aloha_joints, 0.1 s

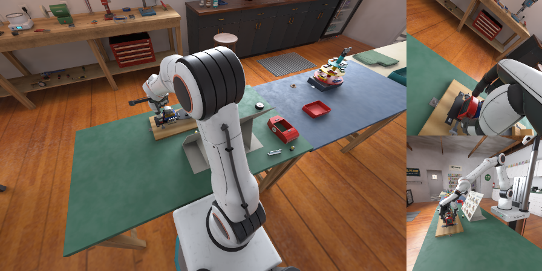R joints -10 21 106 -27 21 24, 701 108 106, 0 0 -100, 100 -1 0, 33, tips 21 29 176, 22 104 178, 9 64 89, -15 61 79, -31 60 72. Torso joints 524. Base. Camera 11 127 733, 56 -24 -79, -39 -92 0
[-0.174, 0.360, 1.849, -0.466, 0.368, 0.412, 0.25, 0.021, 0.029, 0.176, 0.022, 0.104, 0.178, 0.009, 0.064, 0.089, -0.015, 0.061, 0.079, -0.031, 0.060, 0.072, 0.524, 0.000, 0.000, 0.000]

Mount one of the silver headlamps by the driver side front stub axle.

[-0.173, 0.336, 1.842, -0.442, 0.401, 0.368, 0.25, 0.021, 0.028, 0.176, 0.022, 0.105, 0.178, 0.009, 0.061, 0.099, -0.015, 0.058, 0.088, -0.030, 0.057, 0.079, 0.524, 0.000, 0.000, 0.000]
